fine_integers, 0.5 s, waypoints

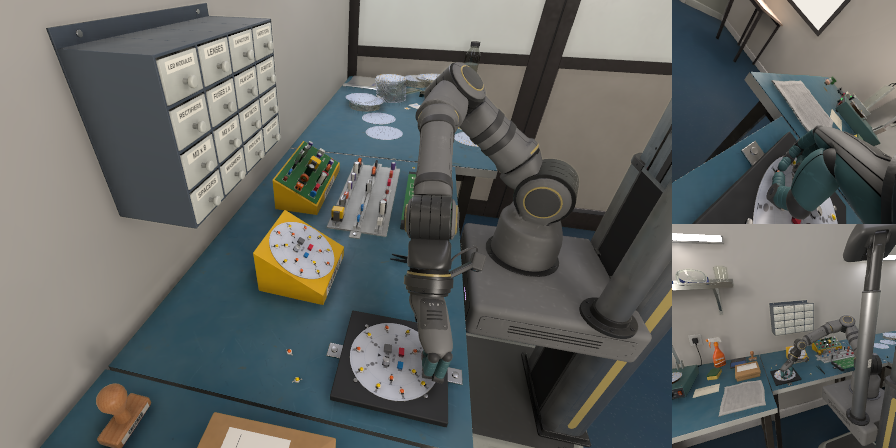R 258 368 14, 0 0 -100, -16 99 0, 0, tips 15 28 91, 16 44 92, 5 36 59. Base. Camera 325 704 488, 18 -80 -58, -97 -22 1
25819,36762,1354,-2511,31303,-55,0,1460,2784,9079,1577,4388,9218,497,3608,5869,0,0,0

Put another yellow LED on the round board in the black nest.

25820,36763,1357,-2513,31301,-55,1235,1445,2209,9078,1381,5659,9209,496,3609,6070,3,2,0
